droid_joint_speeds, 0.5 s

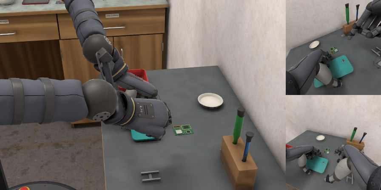R joints 11 51 -40 96 74 -30 12, 469 -202 967, -11 53 -84, 98 20 0, 59, tips 15 -3 124, 15 98 126, 6 43 74, -10 40 66, -21 39 60. L joints 25 4 -74 78 -12 -62 99, 456 -108 895, 7 -33 -94, -98 -20 0, 56, tips 15 2 124, 15 -96 125, 6 -44 74, -10 -40 66, -21 -39 60. Torso joints 929. Base. Camera 509 -868 1489, -6 83 -56, 100 7 -1

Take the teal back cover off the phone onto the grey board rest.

[0.00, 0.00, 0.00, 0.00, 0.01, 0.00, -0.01, 0.39, 0.000, 0.000, 0.000, 0.000, 0.000, 0.000, 0.000, 0.000, 0.000, 0.000, 0.000, 0.000, 0.000, 0.000, 0.000, 0.00, -0.01, 0.00, -0.03, -0.01, 0.02, 0.01, 0.41, 0.000, 0.000, 0.000, 0.000, 0.000, 0.000, 0.000, 0.000, 0.000, 0.000, 0.000, 0.000, 0.000, 0.000, 0.000, 0.000, 0.000, 0.000, 0.000]
